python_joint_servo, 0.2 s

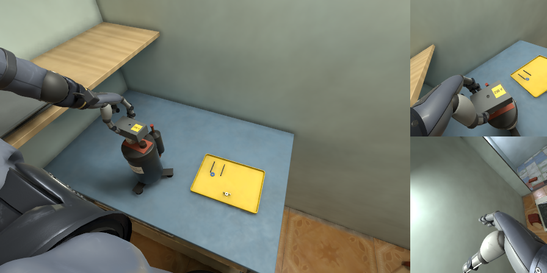R joints 31 120 19 130 -105 68 -15, 428 -341 1634, 94 33 -6, 31 -93 -20, 96, tips 15 -12 123, 21 106 124, 4 106 125, -13 107 122, -28 104 102. L joints 4 127 -53 118 33 9 89, 363 494 1140, 1 -19 -98, -100 -9 1, 47, tips 15 -15 124, 24 -77 125, 6 -77 126, -10 -43 56, -22 -42 51. Torso joints 891. Base. Head 31 50. Camera 117 41 1599, 55 33 -76, 51 -86 0
right.servo_j([0.546, 2.091, 0.337, 2.270, -1.836, 1.183, -0.265])
right.gripper.move(0.096)
right.move_thumb(0.015, -0.012, 0.123)
right.move_index(0.021, 0.106, 0.124)
right.move_middle(0.004, 0.106, 0.125)
right.move_ring(-0.013, 0.107, 0.122)
right.move_little(-0.028, 0.104, 0.102)
left.servo_j([0.066, 2.211, -0.932, 2.052, 0.568, 0.151, 1.549])
left.gripper.move(0.047)
left.move_thumb(0.015, -0.015, 0.124)
left.move_index(0.024, -0.077, 0.125)
left.move_middle(0.006, -0.077, 0.126)
left.move_ring(-0.010, -0.043, 0.056)
left.move_little(-0.022, -0.042, 0.051)
torso.move(0.891)
base.move(0.000, 0.000, 0.000)
head.move(0.539, 0.869)

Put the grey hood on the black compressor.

right.servo_j([0.541, 2.095, 0.340, 2.270, -1.836, 1.182, -0.262])
left.servo_j([0.063, 2.211, -0.928, 2.051, 0.569, 0.150, 1.550])
left.gripper.move(0.032)
left.move_thumb(0.016, -0.036, 0.120)
left.move_index(0.023, -0.066, 0.124)
left.move_middle(0.006, -0.066, 0.123)
left.move_ring(-0.010, -0.044, 0.055)
left.move_little(-0.021, -0.042, 0.051)
head.move(0.537, 0.869)
